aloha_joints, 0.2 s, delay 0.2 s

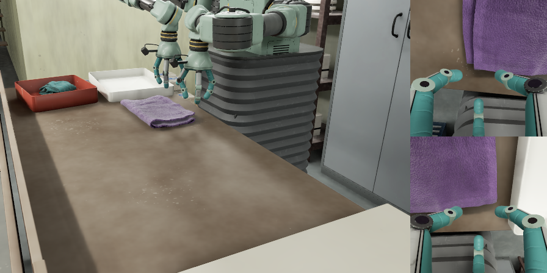R joints 102 30 -107 139 -120 90 24, 328 -111 81, 3 0 -100, -56 -83 -2, 61, tips 0 -38 146, 33 19 147, -33 19 146. L joints 89 30 -91 139 -129 110 19, 323 100 80, 3 0 -100, 58 -81 2, 60, tips 0 38 147, 33 -19 146, -33 -19 147. Torso joints 324. Base. Camera 920 1204 440, -46 -81 -37, -87 49 2
[1.552, 0.524, -1.593, 2.422, -2.258, 1.913, 0.332, 0.42, 0.000, 0.038, 0.147, 0.033, -0.019, 0.146, -0.033, -0.019, 0.147, 1.786, 0.531, -1.866, 2.419, -2.086, 1.574, 0.425, 0.43, 0.000, -0.038, 0.146, 0.033, 0.019, 0.147, -0.033, 0.019, 0.146, 0.324, 0.000, 0.000, 0.000]

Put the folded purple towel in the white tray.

[1.575, 0.462, -1.627, 2.417, -2.326, 1.907, 0.315, 0.42, 0.000, 0.039, 0.146, 0.033, -0.019, 0.146, -0.033, -0.019, 0.147, 1.797, 0.464, -1.879, 2.419, -2.158, 1.573, 0.418, 0.43, 0.000, -0.039, 0.147, 0.034, 0.019, 0.147, -0.033, 0.019, 0.146, 0.324, 0.000, 0.000, 0.000]
